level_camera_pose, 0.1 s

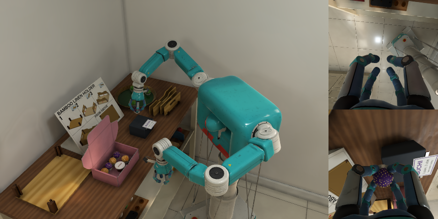R -188 1137 1522, -11 98 -16, 13 -14 -98, 29, tips 0 -20 122, 21 0 122, 0 22 122, -22 0 122. L -23 1162 985, 0 100 0, -43 0 90, 26, tips 0 20 123, 19 0 123, 0 -19 123, -19 0 123. Base. Camera 1261, -1 60 80, 100 2 0
R453784630489598484513486402029t500500500i500500500m500500500r500500500 L494791496500600500457500590026t500500500i500500500m500500500r500500500 B500500500

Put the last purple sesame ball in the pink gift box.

R452783617489598484516486402014t500502499i495500498m500495498r504500498 Lt500500501i501500500m500499500r499500500
